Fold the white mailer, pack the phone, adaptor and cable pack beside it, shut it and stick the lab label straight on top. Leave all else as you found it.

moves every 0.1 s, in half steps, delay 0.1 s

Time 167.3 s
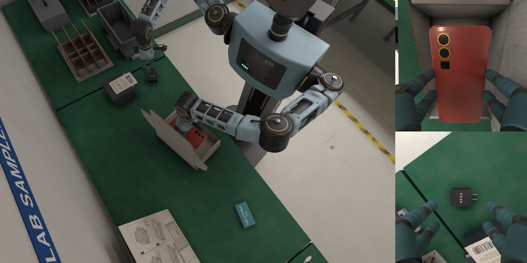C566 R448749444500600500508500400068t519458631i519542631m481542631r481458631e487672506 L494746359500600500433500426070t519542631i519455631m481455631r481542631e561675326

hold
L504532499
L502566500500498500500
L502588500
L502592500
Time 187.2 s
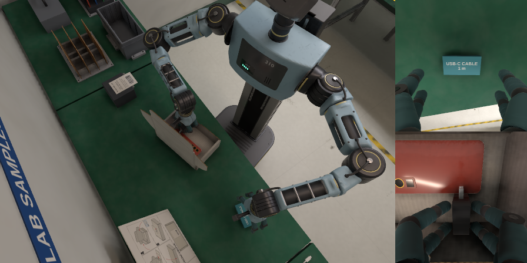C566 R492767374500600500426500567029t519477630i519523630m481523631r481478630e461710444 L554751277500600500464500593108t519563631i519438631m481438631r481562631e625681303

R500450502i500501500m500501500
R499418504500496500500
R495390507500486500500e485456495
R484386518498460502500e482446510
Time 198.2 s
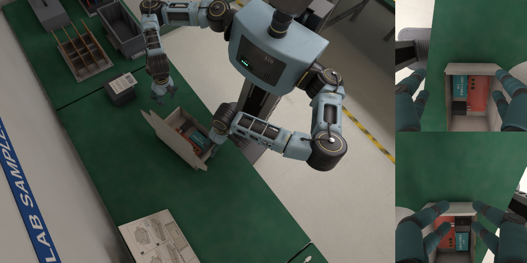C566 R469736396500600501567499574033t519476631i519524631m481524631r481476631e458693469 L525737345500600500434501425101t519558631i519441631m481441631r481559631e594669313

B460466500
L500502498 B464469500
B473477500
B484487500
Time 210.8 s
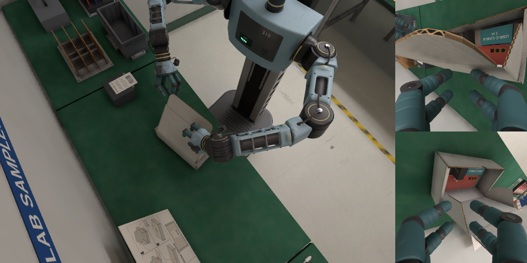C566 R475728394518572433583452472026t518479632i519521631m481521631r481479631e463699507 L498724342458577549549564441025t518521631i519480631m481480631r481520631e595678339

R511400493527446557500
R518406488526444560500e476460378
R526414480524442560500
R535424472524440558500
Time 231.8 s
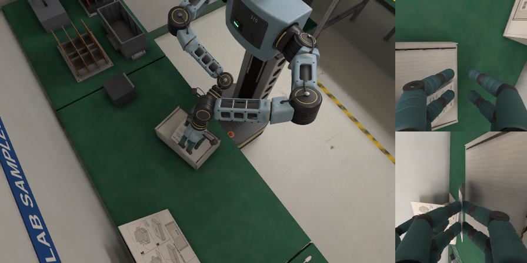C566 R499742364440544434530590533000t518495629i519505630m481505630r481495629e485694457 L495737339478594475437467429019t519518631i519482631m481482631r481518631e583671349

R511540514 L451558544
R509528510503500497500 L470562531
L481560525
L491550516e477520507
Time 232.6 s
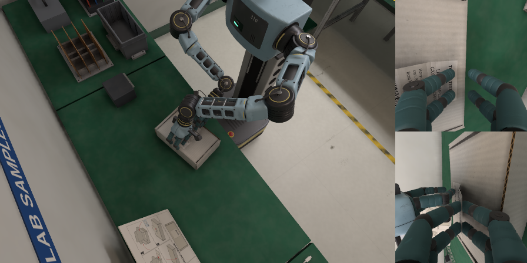C566 R500750366440547435531588535000t518495629i519505630m481505630r481495629e486698457 L484752348477594474438466430017t519518631i519484630m481484630r481518631e569677353

Li500497501m500497501
Li500496501m500496501
Li500495502
Rt500495500i500498498m500498498r500503496 Lm500495502
Rt500484501i500512502m500512502r500493499 Li500494502m500495502
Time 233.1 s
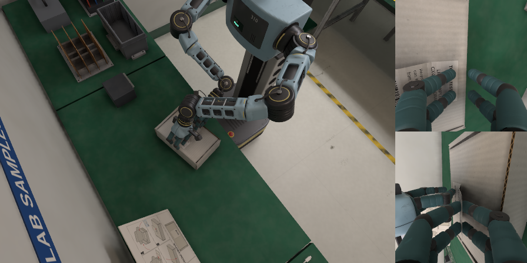C566 R500750366440547435531588535000t518495629i519505630m481505630r481495629e486698457 L484753348477594475438466430017t519518631i519485630m481484630r481518631e568677353

Rt500486499m500512502r500493499 Lm500494502
Rt500483500i500514503m500514503r500493499 L500508500i500493502
Rt500484500i500510502m500503501r500489501 Li500493503m500493503
Rt500490502i500503502m500496500r500487502 Li500492503
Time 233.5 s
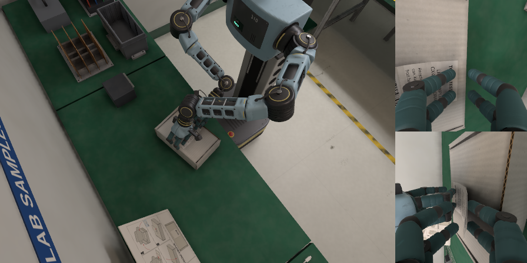C566 R501749367440547435531588535023t518477629i519517632m481517632r481488628e486698457 L484753348477594474438466430017t519518631i519484630m481484630r481518631e568677353

Rt500496501i500494500m500492498r500487502 Lm500493503
Ri500493500m500493499 Li500492503m500492503
Ri500495500m500496499r500495501 Li500491503
hold
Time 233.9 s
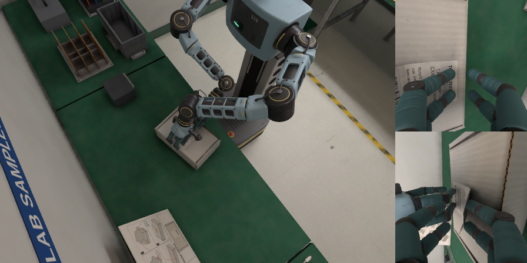C566 R501749367440547435531588535027t518470631i519514632m481511631r481475630e486698457 L484752348477594474438466430017t519518631i519484631m481484631r481518631e568677353

Ri500498501 Lm500492502
Ri500498500 Li500491502m500491502
Ri500498500 Li500490502
Ri500498500
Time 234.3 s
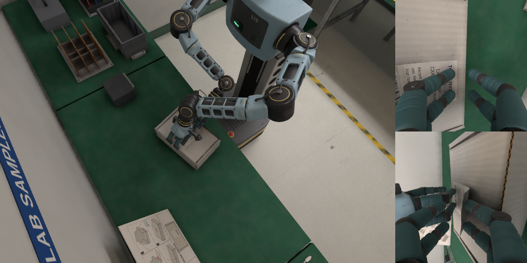C566 R501749367440547435531588535025t518470631i519512633m481510631r481473631e486698457 L484752348477594474438466430018t519518631i519483631m481483631r481518631e568677353

Ri500497500 Lm500491503
Li500490503
R498500500i500497500 Lm500490503
Li500489503
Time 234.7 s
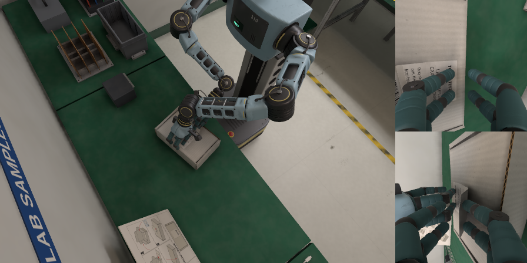C566 R501749367440547435531588535023t518470631i519509633m481510631r481473631e486698457 L484752348477594474438466430018t519518631i519483631m481483631r481518631e568677353

Ri500498500
hold
hold
R511496514 Li500489503m500490503
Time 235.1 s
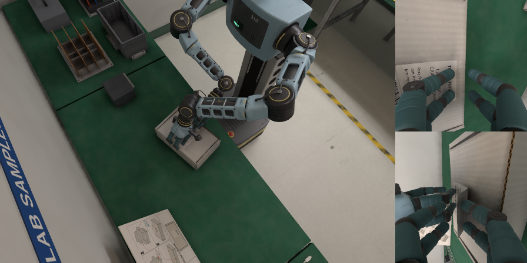C566 R500750366440547435531588535021t518470631i519507633m481510631r481473631e486698457 L484752348477594474438465430018t519518631i519483631m481483631r481518631e568677353

R520492526
R526490543500502500500 Li500488503m500489503
R522490559500506500500
R497490577500518498500t500501500r500499500e477492517
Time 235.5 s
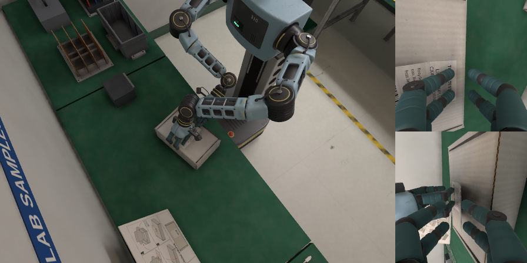C566 R504748371440547435531588535021t518470631i519507633m481510631r481473631e485698457 L484752348477594474438465430019t519518631i519483631m481483631r481518631e568677353

R467486588502528498500m500501500e465490528 Lm500489502
R438480590505534495500
R419474584506534492500 L502510502
R407472579508534490500r500499500 L502498502
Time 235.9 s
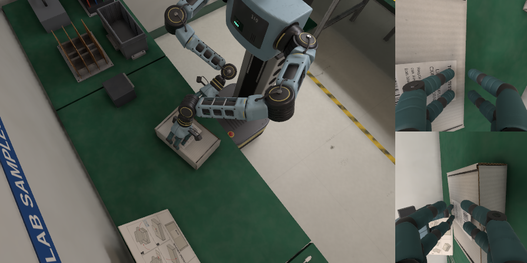C566 R498746385433549444538587531020t518471631i519507633m481511631r481473631e480697461 L484752348477594474438465430019t519518631i519483631m481482631r481518631e568677353

R405470577508536488500 L502486502
R402470576509536488500 L505476505i500488502
R408470574508534488500 L513470513
R434476554506524492500 L534474540i500501499m500504499
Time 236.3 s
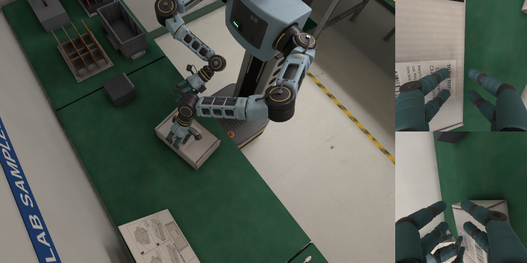C566 R482742397428556460550583526020t518471631i519507633m481511631r481472631e471694471 L484750348477594475438466430028t519518631i519473633m481473633r481518631e569676353

L551486560i500508498m500508498
R489494513 L547506555i500510498m500509498
L530524532
L513534513
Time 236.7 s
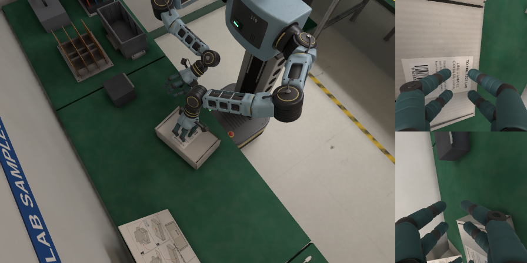C566 R476740403426559467554581524020t518471631i519507633m481511631r481472631e467693477 L490748356477594474438465430022t519518631i519479632m481480631r481518631e574673351

L503534505
hold
L503510503
hold
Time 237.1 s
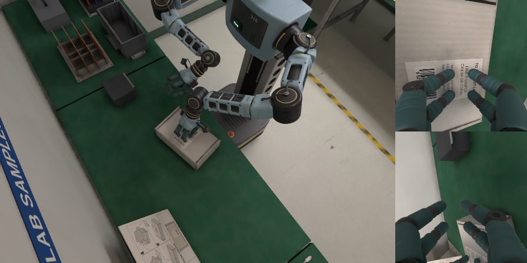C566 R476740403426559467554581524020t518471631i519507633m481511631r481472631e468693477 L491753356477594474438466430018t519518631i519483630m481483630r481518631e573675351

Lm500498501
Li500497501m500497501
Li500496501
Li500496502m500496502
Li500495502m500495502
hold
Li500494502m500494502
hold
Li500493502m500494502
L500504500m500493502
L502504502i500493502
L514504517i500492502
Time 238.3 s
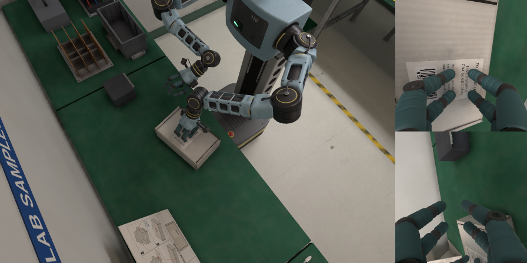C566 R476740403426559467554581524020t518471631i519507633m481511631r481472631e468693477 L491753357477594475438466430018t519518631i519484630m481484630r481518631e573676351

L530504534m500493502
L542504548i500492503m500492503
L543504546i500492503
L516504517e502498500
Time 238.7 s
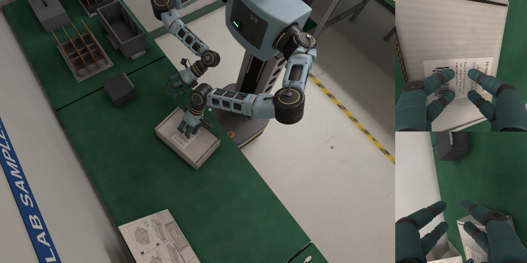C566 R476740403426559467554581524020t518471631i519507633m481511631r481472631e468693477 L496753361477594474438465430019t519518631i519483631m481483631r481518631e575675350

L483504481i500492502m500493502e485498506
L458504452
L445508437
L441510431i500497501
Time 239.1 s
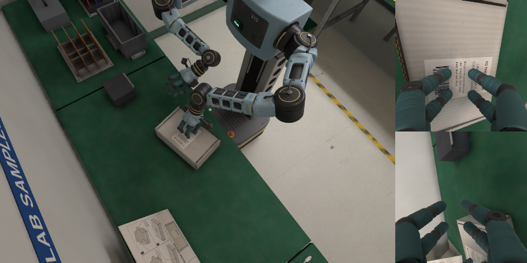C566 R476739403426559467554581524020t518471631i519507633m481511631r481472631e468693477 L493752359477594475438466430023t519518631i519478632m481478632r481518631e575674350

L444510433i500499501m500499500
L460512450i500500501
L476512468i500501500m500501500
Li500501500
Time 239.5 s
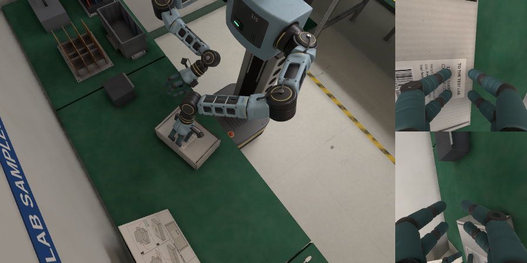C566 R476740403426559467554581524020t518471631i519507633m481511631r481472631e468693477 L485752350478594475437467429023t519518631i519479632m481478632r481518631e569676352

Li500501500m500501500
Lm500501501
Li500501501m500501501
hold
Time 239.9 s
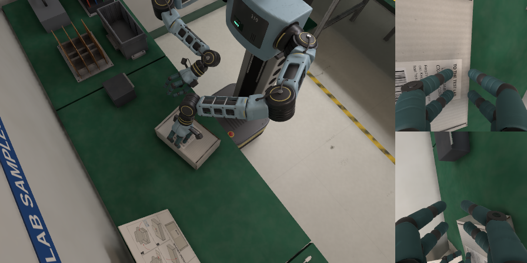C566 R476740403426559467554581524020t518471631i519507633m481511631r481472631e468693477 L485752349477594475438466430020t519518631i519481631m481481631r481518631e569677353

hold
R500500498
hold
Li500498501
hold
Li500497501
Lm500497501
hold
R486486511t500495500i500527498m500523500r500494500 L503484495t500511500i500485501m500485500r500511500
R462458533 L510444491t500517500i500476500m500477500r500516500
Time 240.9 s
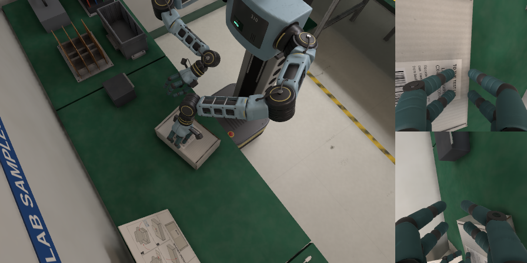C566 R476740403426559467554581524020t518471631i519507633m481511631r481472631e468693477 L485752349477594475438466430018t519518631i519483631m481483631r481518631e569677352

R454446543 L537416490i500475499m500475499
R467456536 L574412491i500490499m500490499
L609428492i500501500m500501500
L628444487i500505500m500505500e624480478
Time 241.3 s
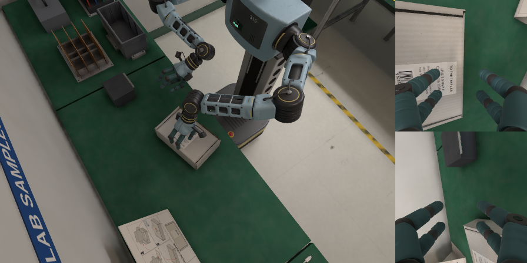C566 R470733408426559467554581524050t518466631i519532631m481533631r481467631e464689485 L489742347477594474438465430057t519534631i519460631m481461631r481533631e576672350

L634454486e634488486
L637458487
L635456490
L636456492i500501500m500501500
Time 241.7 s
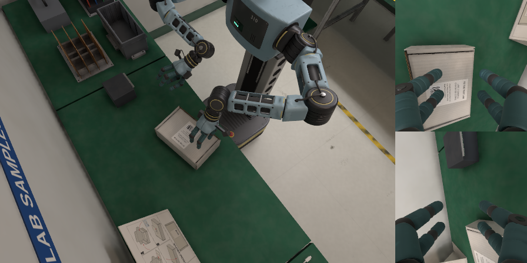C566 R469732408426559467554581524051t518466631i519534631m481534631r481466631e463688486 L511734345476593474438464430053t519534631i519465631m481465631r481534631e599670347

L635456490
L637456489
L613464491
L571478496
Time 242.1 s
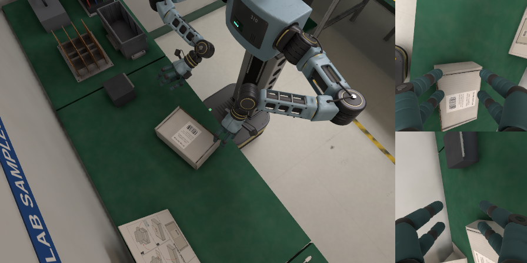C566 R469732408426559467554581524051t518466631i519534631m481534631r481466631e463688486 L533726342476593474438464430053t519534631i519465631m481466631r481534631e622677351

hold
hold
hold
L503498503
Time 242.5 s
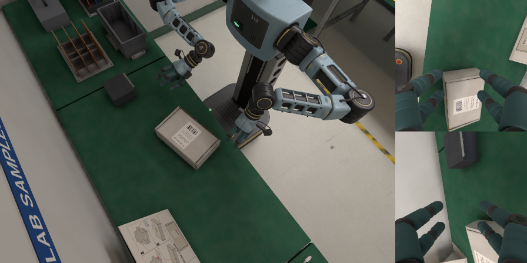C566 R469732408426559467554581524051t518466631i519534631m481534631r481466631e463688486 L541724342477594474438465430053t519534631i519465631m481466631r481534631e630681354

hold
L503498503
R501498504
R501498506 L502498502
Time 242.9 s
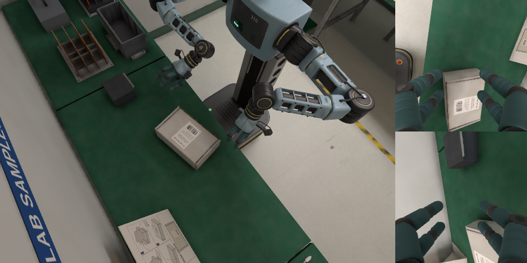C566 R470732408426559467554581524051t518466631i519534631m481534631r481466631e463688486 L542724342477594474438466430053t519534631i519465631m481466631r481534631e630681354

hold
L503496503
hold
hold
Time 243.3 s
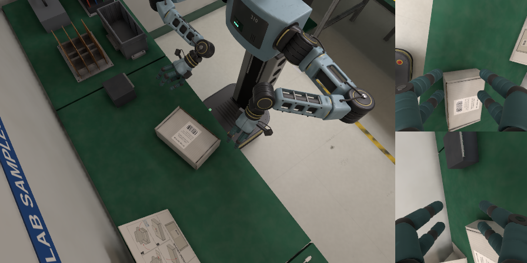C566 R470732409426559467554581524051t518466631i519534631m481534631r481466631e463688486 L542723342477594474438466430053t519534631i519465631m481466631r481534631e631681354

hold
hold
hold
hold
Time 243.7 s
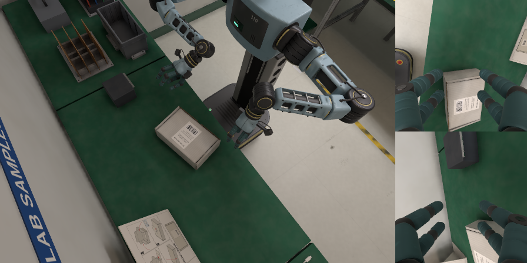C566 R470732409426559467554581524051t518466631i519534631m481534631r481466631e463688486 L542723342477594474438466430053t519534631i519465631m481466631r481534631e631681354

hold
hold
hold
hold
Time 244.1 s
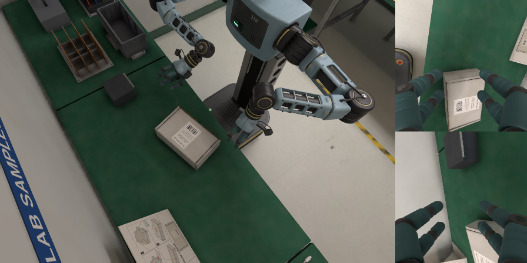C566 R470732409426559467554581524051t518466631i519534631m481534631r481466631e463688486 L542723342477594474438466430053t519534631i519465631m481466631r481534631e631681354

done
